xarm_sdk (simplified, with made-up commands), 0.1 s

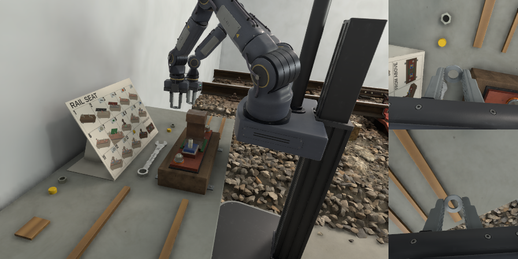R 505 -237 115, 0 1 -100, 97 -24 0, 29. L 490 -16 155, 0 0 -100, -96 -27 0, 29. Base. Camera 24 927 514, 32 -85 -42, -92 -39 8
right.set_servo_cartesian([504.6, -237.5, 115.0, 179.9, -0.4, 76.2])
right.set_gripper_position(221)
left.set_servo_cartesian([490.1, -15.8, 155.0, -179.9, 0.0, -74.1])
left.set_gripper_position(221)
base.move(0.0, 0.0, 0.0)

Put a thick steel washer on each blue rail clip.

right.set_servo_cartesian([504.6, -236.6, 115.2, 179.9, -0.3, 76.3])
right.set_gripper_position(3)
left.set_servo_cartesian([490.2, -14.9, 155.1, -179.9, -0.2, -74.0])
left.set_gripper_position(3)
base.move(-1.1, 41.0, 0.0)
